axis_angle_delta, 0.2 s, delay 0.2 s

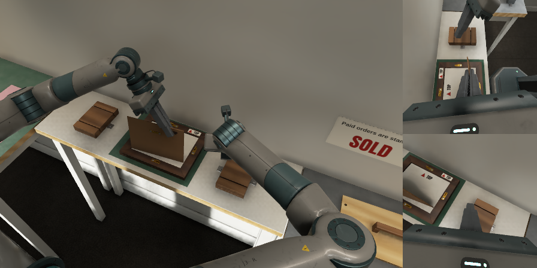R 682 -238 95, 47 18 -87, 35 -94 0, 0. L 637 -61 145, -4 -51 -86, -99 -12 12, 2. Base. Camera 89 -418 897, 59 27 -76, 43 -90 2

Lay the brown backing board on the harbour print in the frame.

right position: 0.0 0.0 0.0; rotation: -0.60 -0.78 -0.19 0.1
left position: -1.8 -0.2 0.0; rotation: 0.00 0.09 -1.00 6.2; gripper: 0.0
base: 0.0 0.0 0.0
